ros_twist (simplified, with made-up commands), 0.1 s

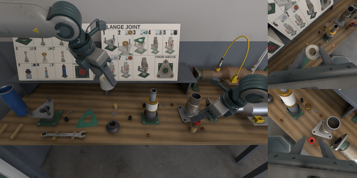R 528 -300 107, 33 23 -91, 57 -82 0, 58. L 578 107 278, 33 -22 -92, -57 -83 -1, 56. Base. Head 0 40. Camera 140 -1 594, 77 0 -64, 0 -100 0

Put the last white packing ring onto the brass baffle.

right_twist: {linear: {x: 0.000, y: 0.000, z: 0.000}, angular: {x: 0.00, y: 0.00, z: 0.00}}
right_gripper: {position: 0.058}
left_twist: {linear: {x: 0.025, y: -0.245, z: -0.003}, angular: {x: 0.00, y: -0.04, z: -0.24}}
left_gripper: {position: 0.046}
cmd_vel: {linear: {x: 0.000, y: 0.000}, angular: {z: 0.00}}
head: {pan: 0.00, tilt: 0.00}
